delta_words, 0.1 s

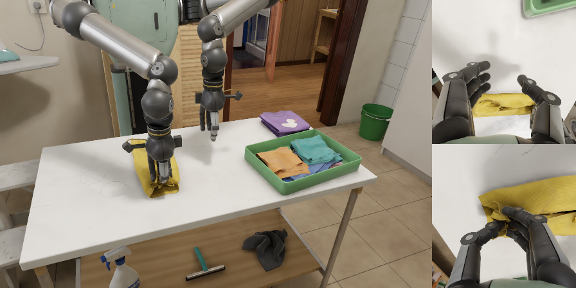R -137 539 708, -2 100 4, -33 -5 94, 1, tips 0 -7 142, 23 6 144, 0 12 147, -23 6 144. L 0 478 884, -1 100 0, 19 0 -98, 48, tips 0 34 145, 23 -33 147, 0 -33 147, -23 -32 147. Base. Camera 1374, 2 51 86, 100 -3 0

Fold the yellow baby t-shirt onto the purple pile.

R left 4 up 16 away 13 tipnear 2 tipright 1 close 1t500506497i500499500m500492497r500500500 L right 0 open 1t500500500i500500500m500500500r500500500 B500500500
